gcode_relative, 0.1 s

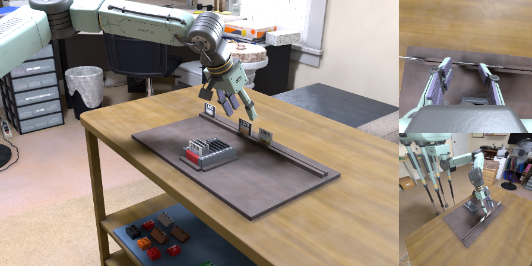R 818 -289 94, 50 -12 -86, -23 -97 0, 58. Camera -72 -771 491, 75 51 -42, 57 -82 0

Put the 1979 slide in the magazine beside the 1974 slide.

G91 G1 X2.0 Y-0.4 Z-0.2 A0.1 B0.2 C0.2 S57.9
